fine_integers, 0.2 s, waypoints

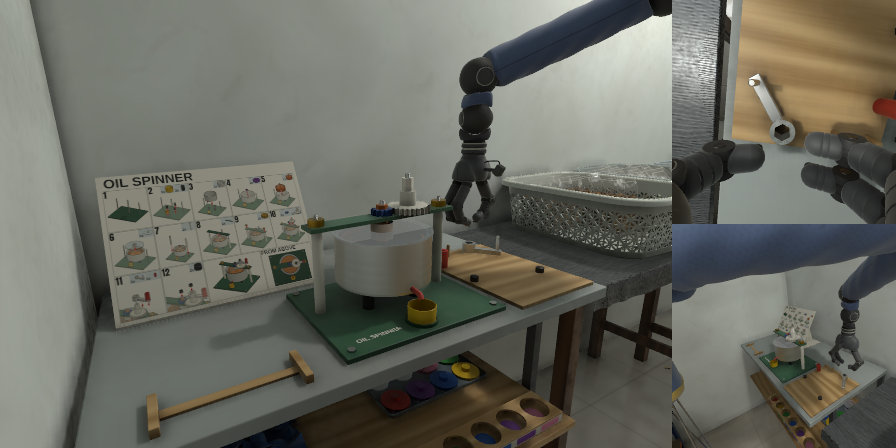R 740 -454 87, 0 3 -100, 29 96 2, 32, tips 0 -28 158, 15 27 160, -15 26 160. Base. Camera 348 505 353, 65 -72 -25, -75 -66 -4
73997,-45449,8673,-4618,-31008,-410,3208,0,-2803,15812,1517,2675,15979,-1517,2635,16011,0,0,0

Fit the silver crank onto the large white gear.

73934,-45392,8203,-4591,-31077,-419,3207,0,-2795,15814,1517,2598,15962,-1517,2636,16001,-1,-1,-2
